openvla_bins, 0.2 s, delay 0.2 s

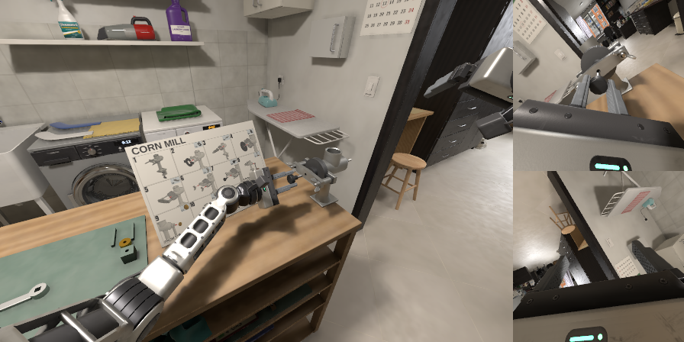R 396 -127 375, 21 -5 98, -86 -49 16, 110. L 106 26 611, 88 -25 40, 29 95 -6, 28. Base. Head 14 32. Camera 1354, 0 -85 -53

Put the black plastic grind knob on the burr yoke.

128 128 128 128 128 128 255 131 127 130 128 127 127 1 128 128 128 128 128
